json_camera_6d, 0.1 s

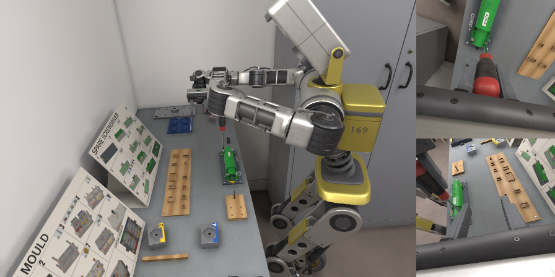R -45 -125 1291, -1 86 -50, -100 3 8, 50. L 60 -74 1210, 7 85 52, -99 13 -7, 29. Base. Camera 758, -7 -85 -52
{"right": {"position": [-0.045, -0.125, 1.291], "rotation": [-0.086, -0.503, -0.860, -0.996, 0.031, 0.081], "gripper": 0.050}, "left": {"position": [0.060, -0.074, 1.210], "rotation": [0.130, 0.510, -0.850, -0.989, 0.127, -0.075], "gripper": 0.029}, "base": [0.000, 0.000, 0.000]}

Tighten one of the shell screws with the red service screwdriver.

{"right": {"position": [-0.045, -0.125, 1.291], "rotation": [-0.086, -0.503, -0.860, -0.996, 0.031, 0.081], "gripper": 0.050}, "left": {"position": [0.061, -0.074, 1.211], "rotation": [0.609, 0.377, -0.697, -0.790, 0.363, -0.494], "gripper": 0.022}, "base": [0.000, 0.000, 0.000]}
